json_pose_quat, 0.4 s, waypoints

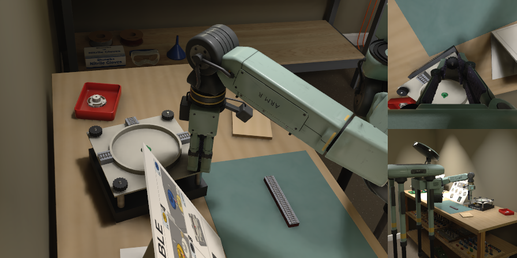R 660 49 104, 0 0 -100, 38 93 0, 24. Base. Camera 880 662 703, -24 -74 -63, -96 25 7
{"arm": {"position": [0.660, 0.049, 0.104], "rotation": [0.001, -0.193, -0.981, 0.000], "gripper": 0.024}, "base": [0.000, 0.000, 0.000]}

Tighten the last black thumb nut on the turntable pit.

{"arm": {"position": [0.660, 0.049, 0.106], "rotation": [0.001, -0.137, -0.991, 0.000], "gripper": 0.039}}
